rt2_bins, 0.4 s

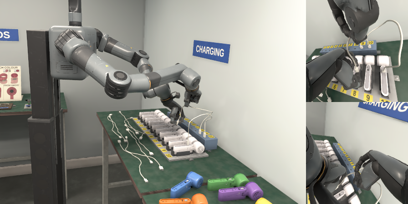R 628 -32 248, -13 26 -96, 53 83 15, 0, tips 18 38 108, 24 50 109, 6 45 63, -14 43 56. L 577 -31 146, 9 -21 -97, -58 -81 12, 9, tips 18 -28 107, 25 -64 109, 6 -44 74, -13 -40 66. Base. Camera 438 -1431 627, 1 97 -25, 100 1 5

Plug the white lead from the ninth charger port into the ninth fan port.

0 128 128 128 128 128 128 254 128 128 128 128 128 128 128 128 128 128 128 128 129 127 128 130 127 133 248 128 126 128 128 133 128 128 128 128 128 128 128 128 128 128
